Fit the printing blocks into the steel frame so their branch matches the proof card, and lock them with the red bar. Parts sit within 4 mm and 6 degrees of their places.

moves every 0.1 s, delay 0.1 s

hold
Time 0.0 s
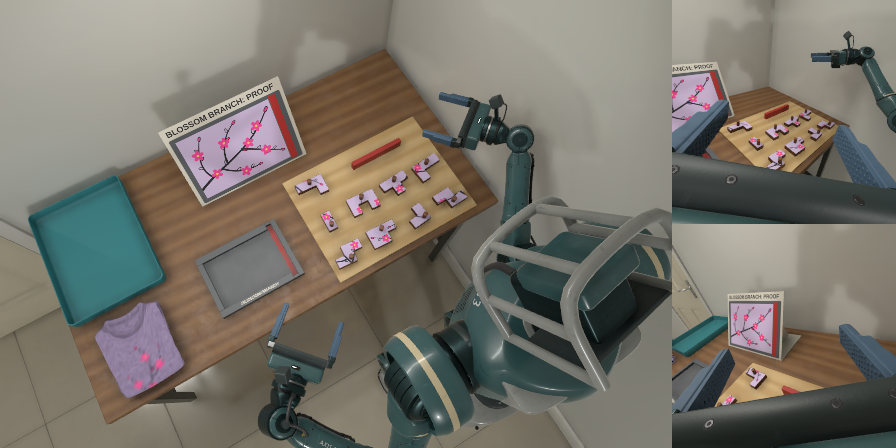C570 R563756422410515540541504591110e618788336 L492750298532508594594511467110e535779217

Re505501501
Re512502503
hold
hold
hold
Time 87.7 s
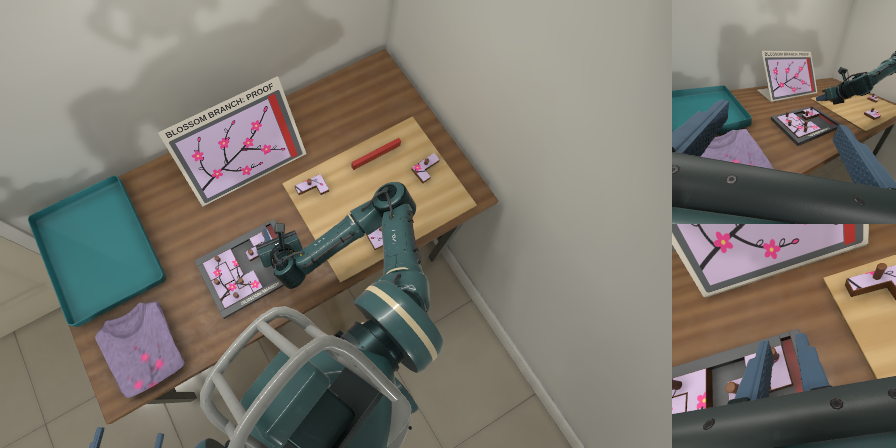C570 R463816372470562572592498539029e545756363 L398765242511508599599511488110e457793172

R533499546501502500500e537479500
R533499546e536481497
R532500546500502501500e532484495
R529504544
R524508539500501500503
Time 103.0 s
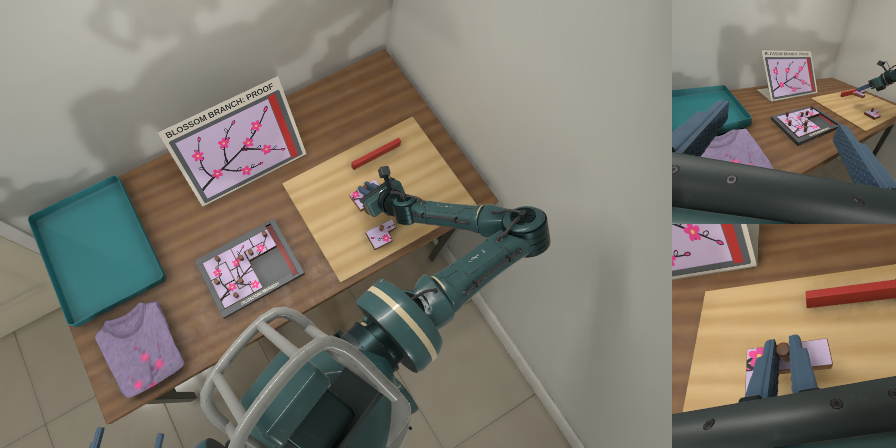C570 R519811393458569558581500559013e598730338 L398765242511508599599511488110e457794172

R454500472500501500500
R454500472e466510534
R454501471501501501500e459510535
R454501471e452511534
R454502471501501501500e447515531
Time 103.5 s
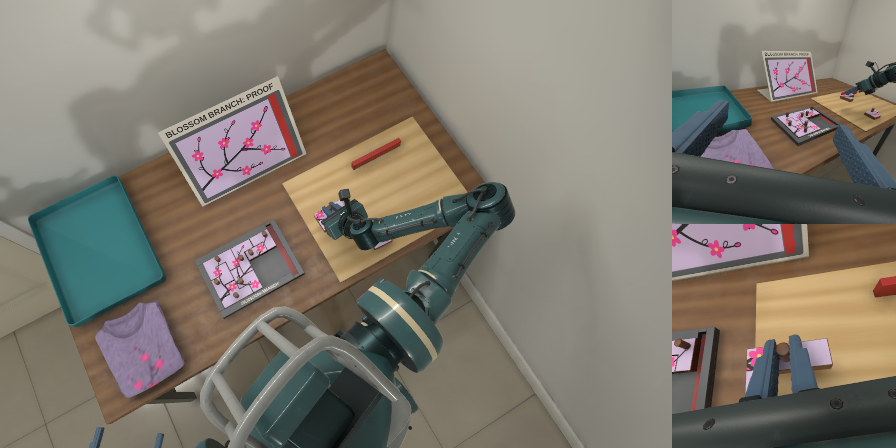C570 R494812378458568560582500557013e578736356 L398765242511508599599511488110e457793172

R455502471501501502500e444516526
R455503471502501502500
R455502471503501501500
R455503471503501501500
R457503472502501502500
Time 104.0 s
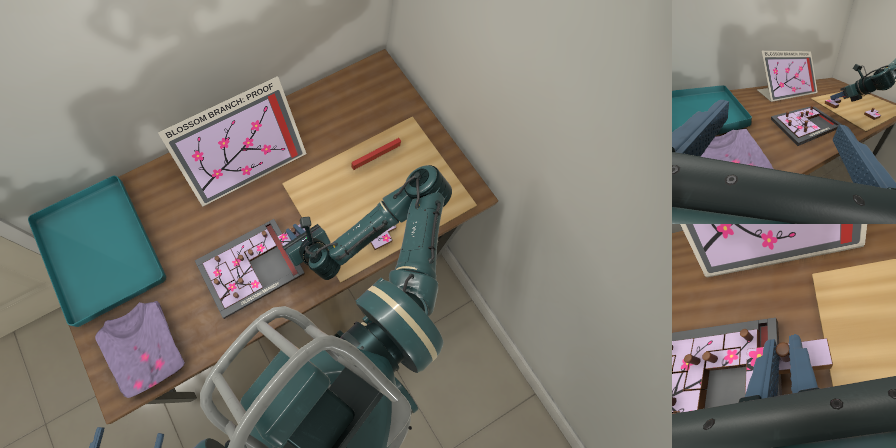C570 R469813363458565563583499556013e545747366 L398765242511508599599511488110e457793172

R461505475502501502500
R471513481502501501500
R482520488
R491521495e485511494
R498518499
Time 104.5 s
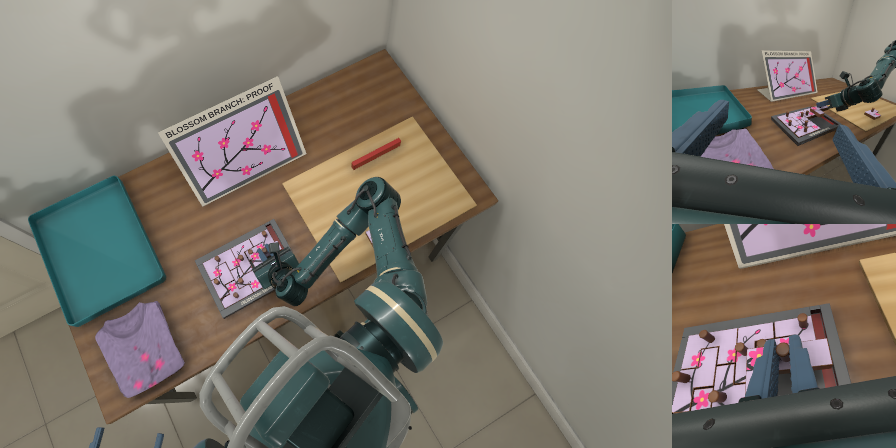C570 R453820353458562566584499554013e526757363 L398765242511508599599511488110e457793172

R501511500
hold
hold
hold
R499501500
R499502501501499500500
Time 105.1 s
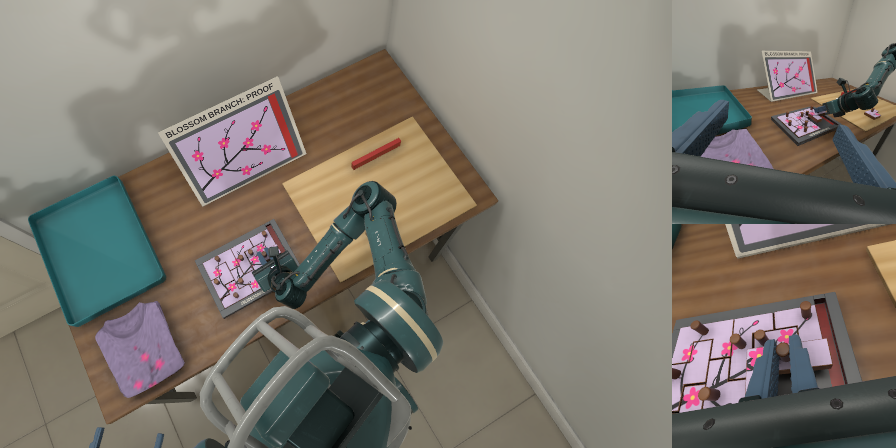C570 R453824353458562566584499555013e526758363 L398765242511508599599511488110e457793172

R499505500
R500508500
R500509500
R500508500
R499507500
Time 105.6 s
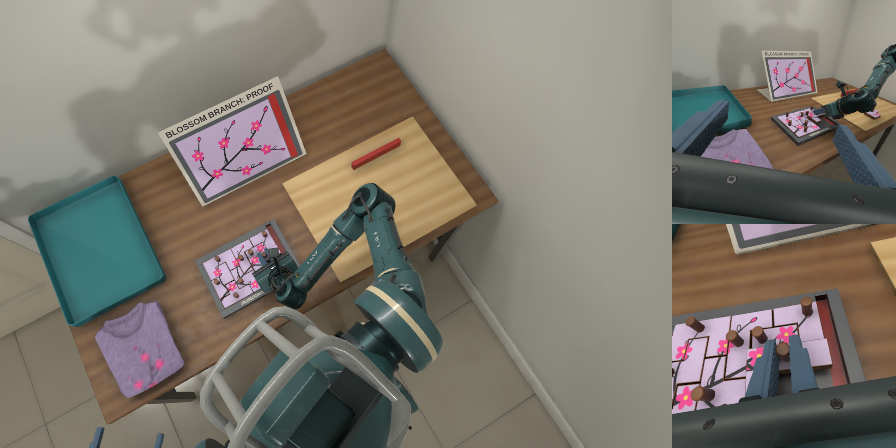C570 R453827353457561566583498555013e525760362 L398765242511508599599511488110e457793172

R497506501
R498505501
R499504500
R500502500
hold
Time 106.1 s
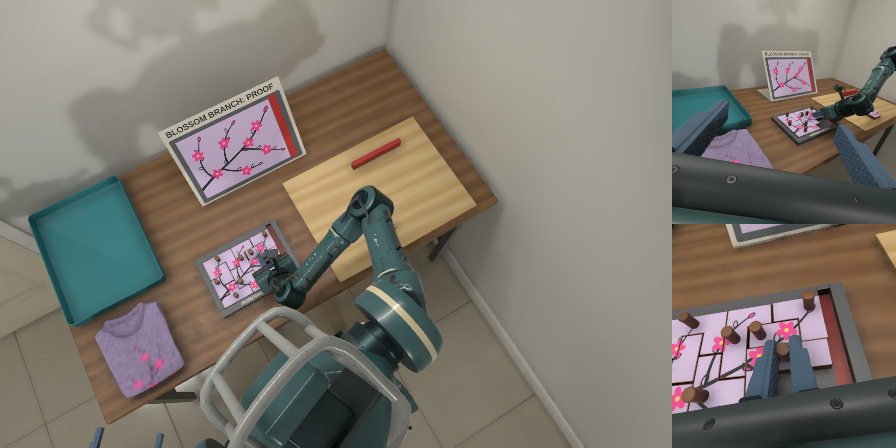C570 R452830353457561566583498555013e525761361 L398765242511508599599511488110e457793172

hold
R500501500500500499510
R500501500500500499508
hold
hold
R500494500
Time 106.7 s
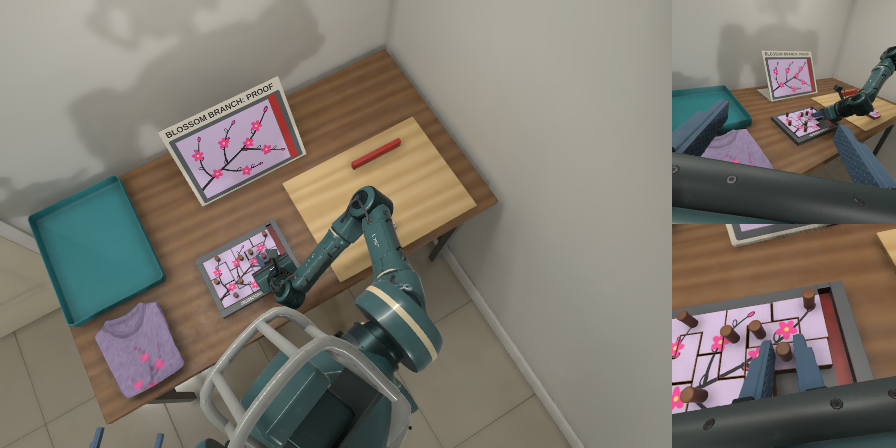C570 R452830353458562566583498555021e524761361 L398765242511508599599511488110e457793172

R500484500
R502475502500501500500
R505470505500503501500
R512474513500507501500
R522485523499511501500
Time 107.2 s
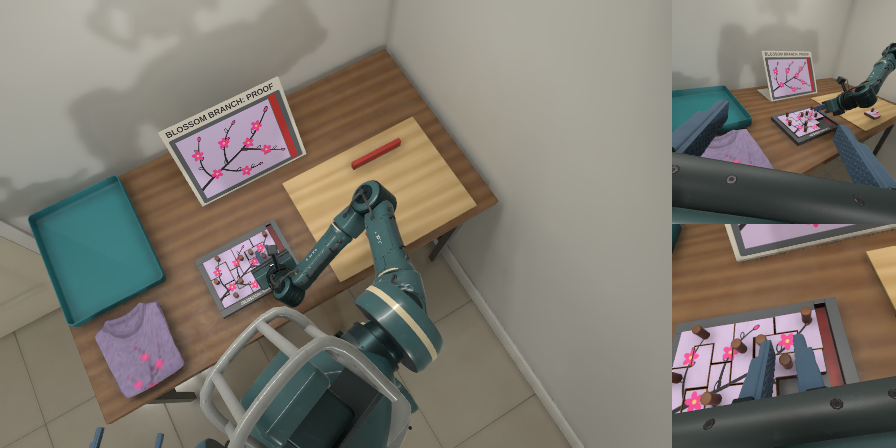C570 R453819355459562567585499553021e528755364 L398765242511508599599511488110e457793172

R530493529499515501500e522490505
R536497532499518501500
R540498530500519500500
R544498526500519500500
R547499521500518500500
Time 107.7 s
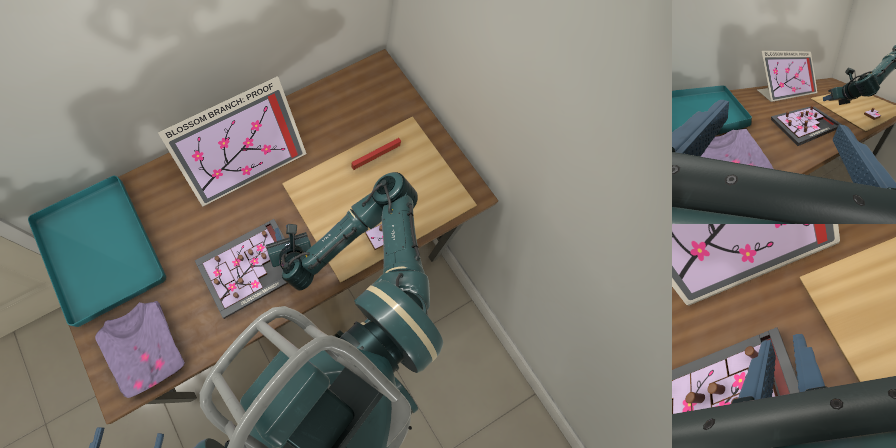C570 R472816370481562576597500525021e542752365 L398765242511508599599511488110e457793172

R551499516500519500500
R553499509500519500500
R554500503500518500500
R555500498500517500500e528493494
R555501494499516500500
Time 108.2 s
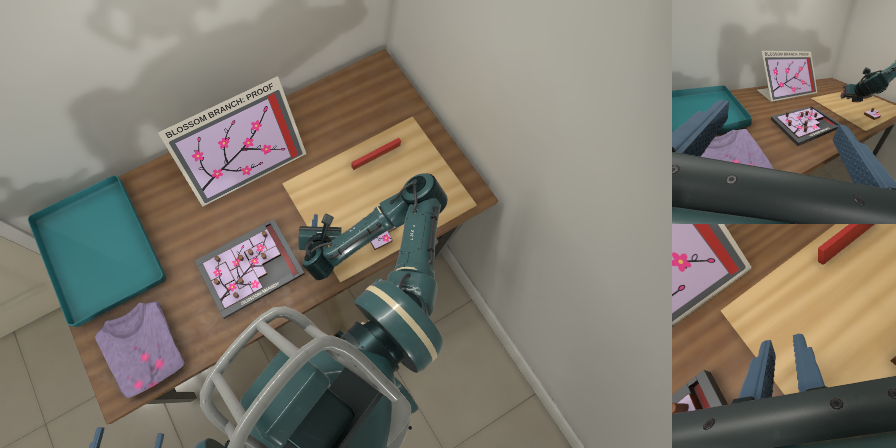C570 R501815375507562578600501490021e559749363 L398765242511508599599511488110e457793172

R554501491499516499506
R554501489500515499500
R552503489500514499510
R547508492500512499500
R535513496499509499500
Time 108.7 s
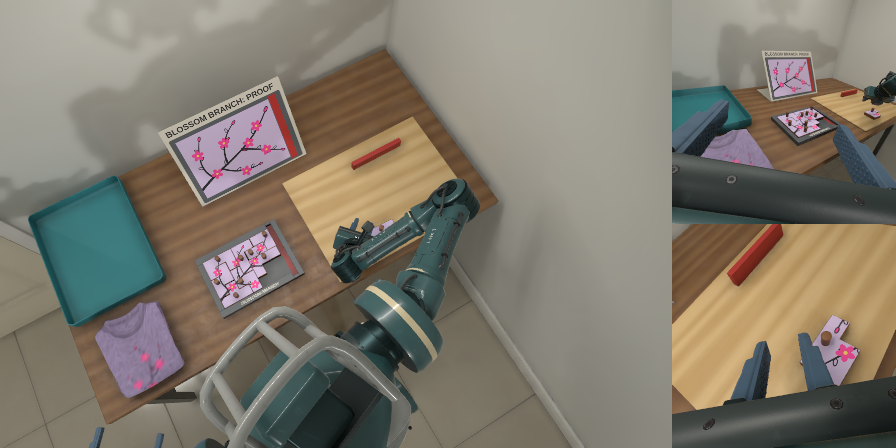C570 R530816369529563572593500463031e575745356 L398765242511508599599511488110e458793172

R520515501499505499500
R509512503
R503506501500501500500
R500501500
hold
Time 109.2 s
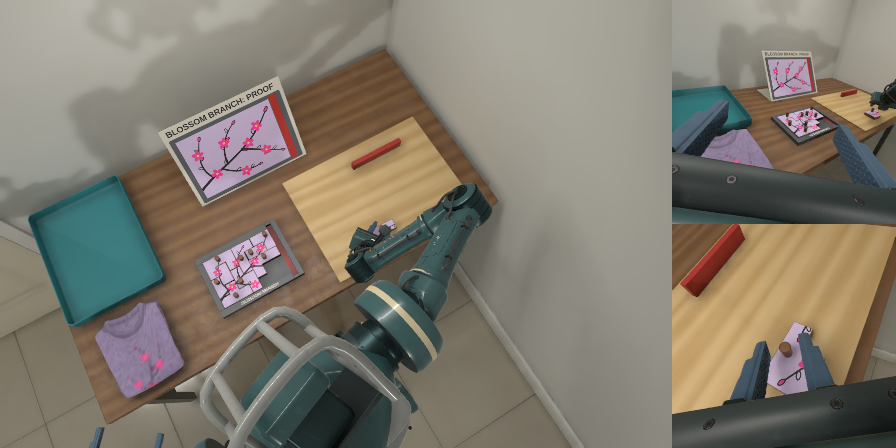C570 R538821369534563570590499457031e577745355 L398765242511508599599511488110e458793172

hold
R501508505
R502515509
R503517509
R503515506
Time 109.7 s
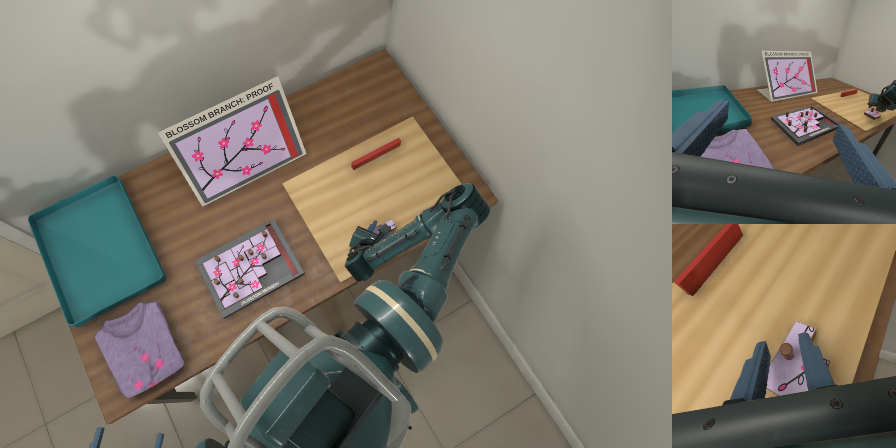C570 R538826372534563570590499457031e576747355 L398765242511508599599511488110e458793172

R501509502
R500503500
hold
R500500500500500500469
hold
hold
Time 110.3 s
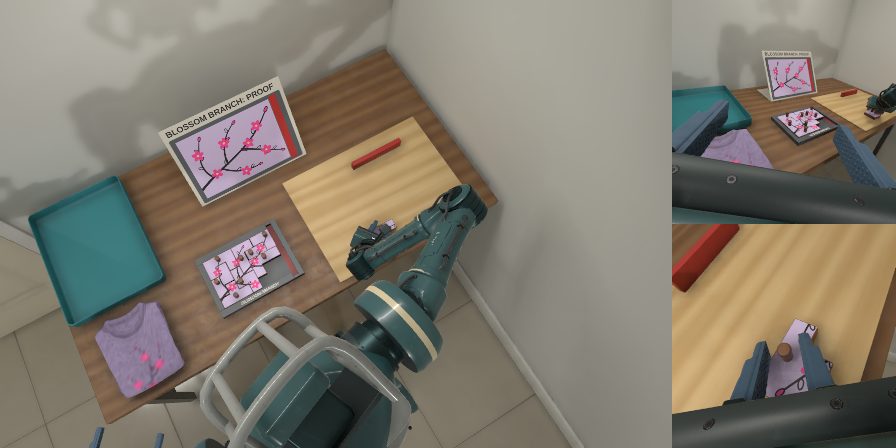C570 R539829373534563570590499457027e575748356 L398765242511508599599511488110e457793172

hold
hold
hold
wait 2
R500489500
R500478500500499500500
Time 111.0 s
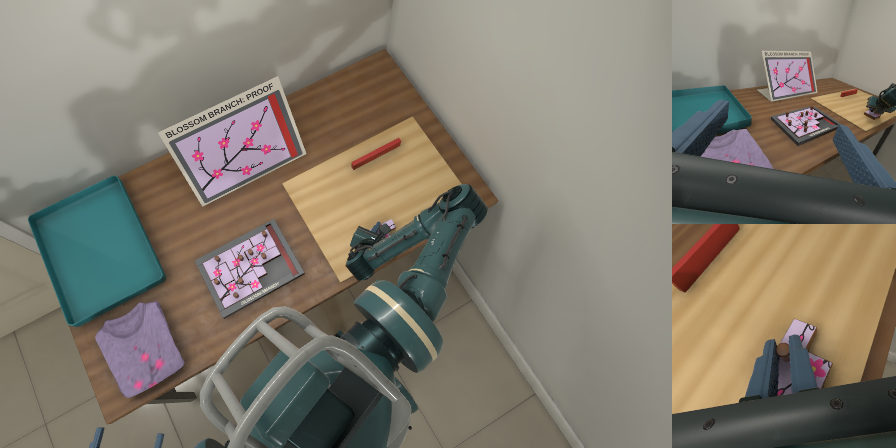C570 R539828373534563570590499457012e576747355 L398765242511508599599511488110e458793172

R500470500
R499469500501498499500
R496478501501494499500
R493489502500490500500
R489495502500486500500
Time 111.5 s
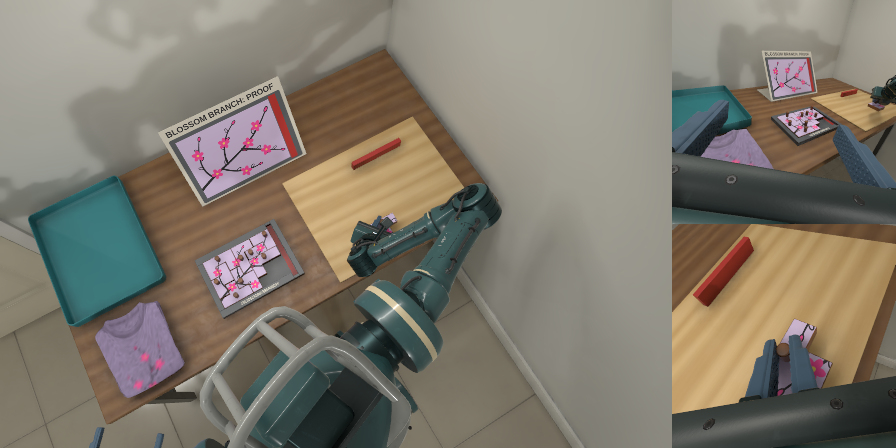C570 R537815373530563572593498463012e582740352 L398765242511508599599511488110e458793172

R486498502501482500500
R486499501501481500500
R486500501500481501500
R485499501500481501500
R485499501500480500500
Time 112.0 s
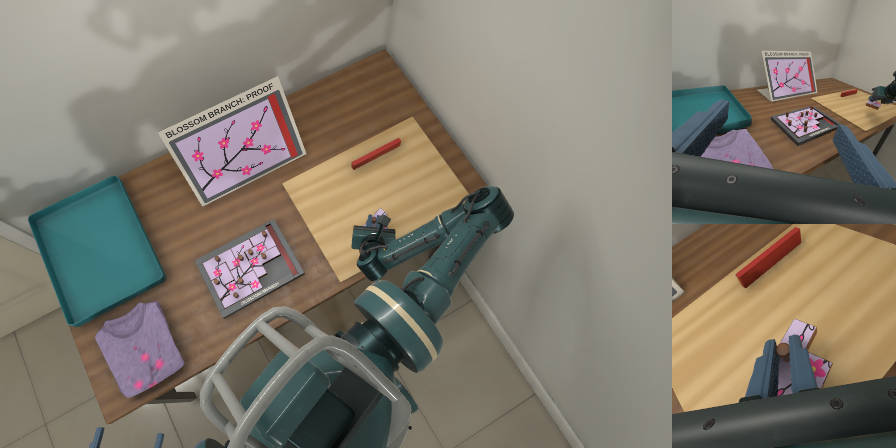C570 R530814374504563578600499495012e588737349 L398765242511508599599511488110e458793172

R485499501500480500500
R485499501500481500500
R485499501500481500500
R485499501500481500500
R485499501500481500500
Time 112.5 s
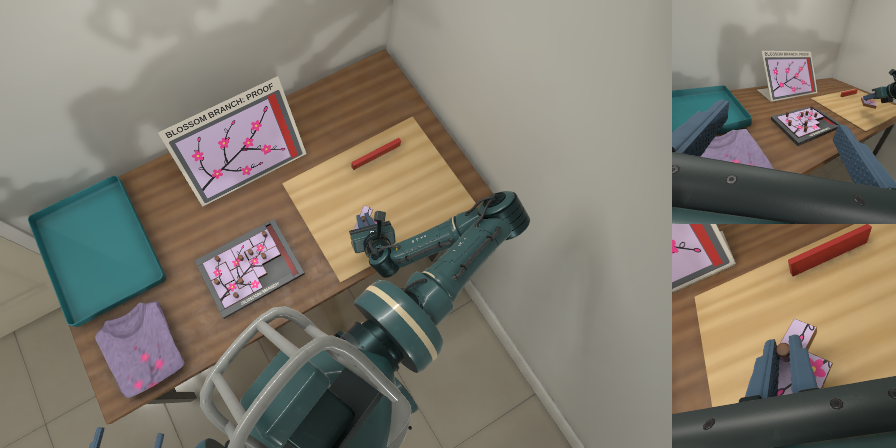C570 R522814375476563574595499532012e593732344 L398765242511508599599511488110e458793172

R485499500500481500500
R485499500500480500500
R485499499500480500500e507495493
R485500499500481500500e506497494
R484499499500481500500e504498497
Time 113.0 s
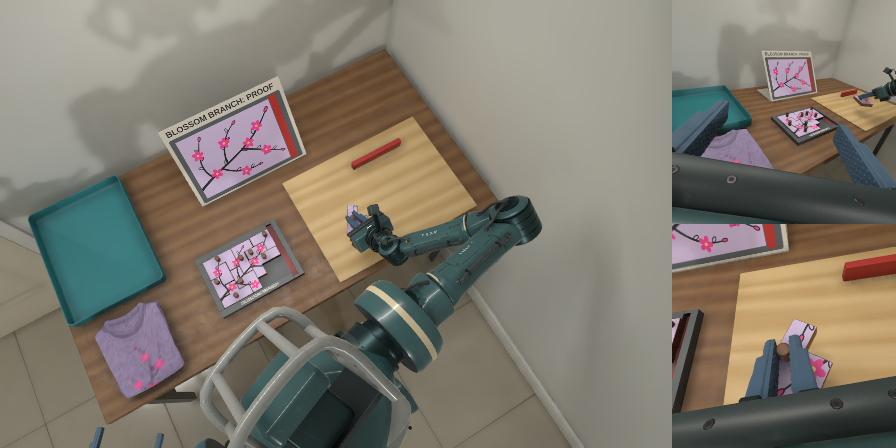C570 R513814375451563560577500564012e596729340 L398765242511508599599511488110e457793172

R484499499500481500500e502499499
R485500499500481500500
R485500498500481500500
R484499497500481500500
R484499497500481500500
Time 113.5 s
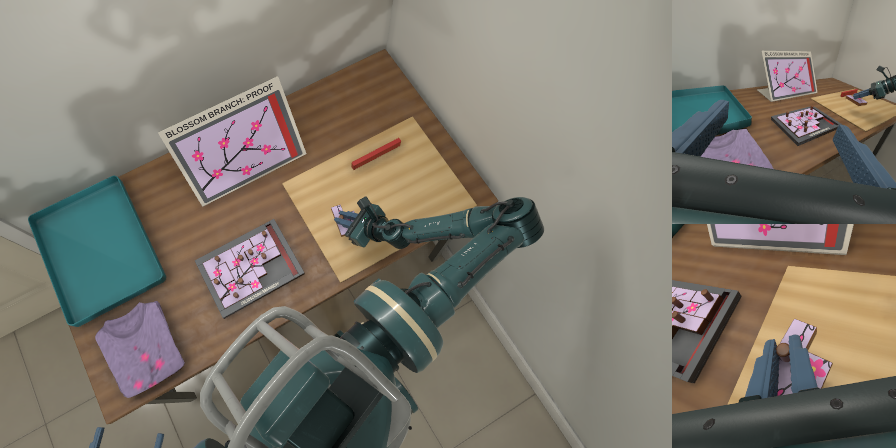C570 R505813374433563539550500587012e596729340 L398765242511508599599511488110e457793172

R484499497500481500500
R484499496500481500500
R484499495500481500500
R484500495500481500500
R484500494501481499500
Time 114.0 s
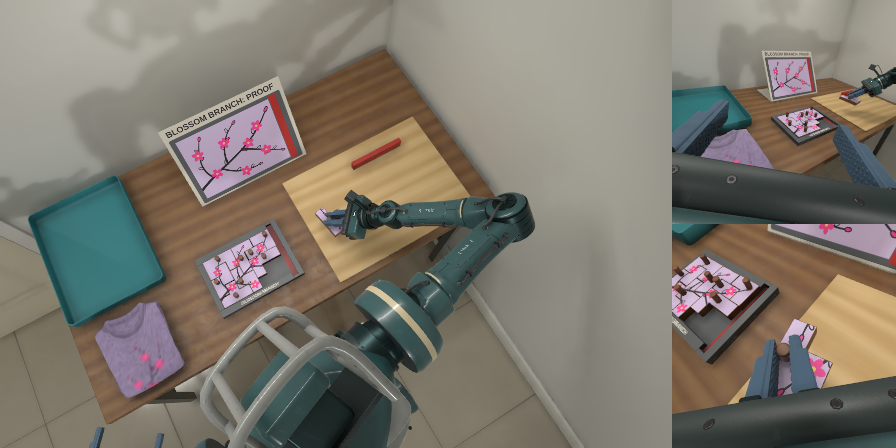C570 R496813372423563512515500599012e592732345 L398765242511508599599511488110e457793172

R484499493501481500500
R484500493500482500500
R484500492500482500500e487514510 Le500500500
R484500491500481500500
R486501489500481499500
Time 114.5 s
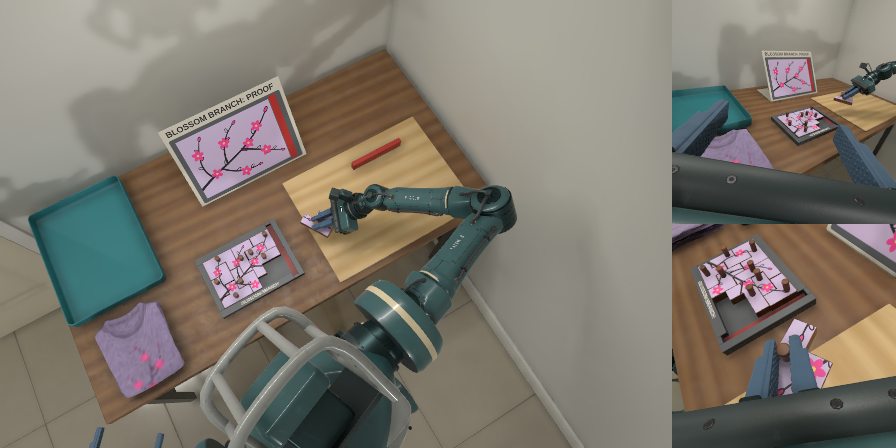C570 R487813368424563484480500598012e585738351 L398765242511508599599511488110e457793172

R483498490501481500500
R483500488500481500500
R483500486500481500500
R483500485500481500500
R483500483500481500500
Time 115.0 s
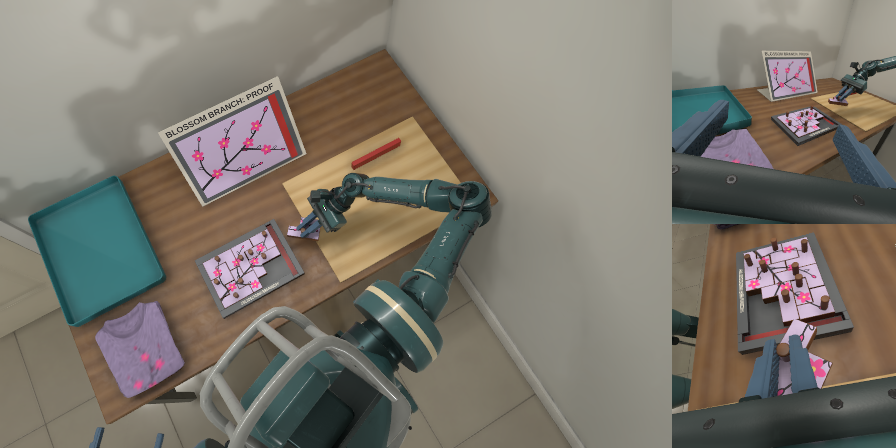C570 R478813361434563458446500584012e574745357 L398765242511508599599511488110e457793172

R483500480500481499500
R482500478501481499500
R481501474501481500500
R480501471500482500500
R480501469499483499500e466507508
